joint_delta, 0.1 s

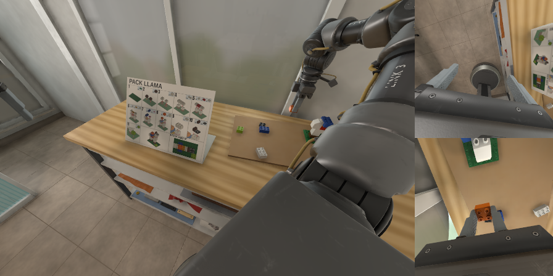R joints -3 125 -28 82 -63 39 50, 303 -738 148, 1 0 -100, -56 83 0, 31. L joints 135 -5 -146 51 -82 70 126, 608 169 302, 0 0 -100, 0 -100 0, 110. Torso joints 607. Base. Head -39 43. Camera 115 -53 489, 57 -46 -68, -63 -78 0

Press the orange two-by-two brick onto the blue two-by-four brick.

R572505406487491508435469 L500499499499501501500500 B500500500 E501500
